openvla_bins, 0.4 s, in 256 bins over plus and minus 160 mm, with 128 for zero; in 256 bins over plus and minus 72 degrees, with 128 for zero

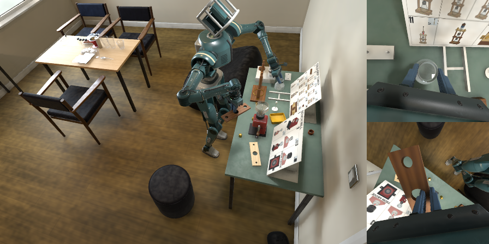R 328 -81 1501, 13 64 75, -51 -61 61, 11. L 840 -360 1993, 54 72 44, -51 70 -51, 46. Base. Camera 2224, -13 -64 -76

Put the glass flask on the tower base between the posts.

128 128 128 128 128 128 1 127 126 126 128 128 128 84 128 128 128
